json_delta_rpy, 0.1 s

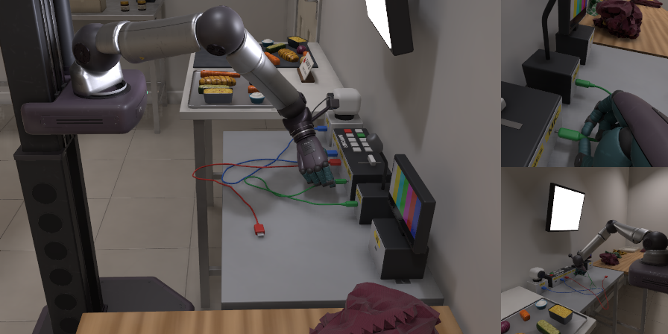R 643 -105 832, 48 -5 -87, -9 -100 1, 0, tips 16 36 107, 19 54 108, 7 44 67, -10 41 60, -22 41 54. Base. Camera 371 -1280 1518, 4 88 -47, 100 -4 1

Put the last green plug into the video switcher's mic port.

{"arm": {"position": {"x": 2.3, "y": 0.0, "z": 0.6}, "little": {"little_x": 0.4, "little_y": 0.1, "little_z": -1.0}}, "base": {"forward": -0.4, "left": 0.0, "turn_left": 0.0}}
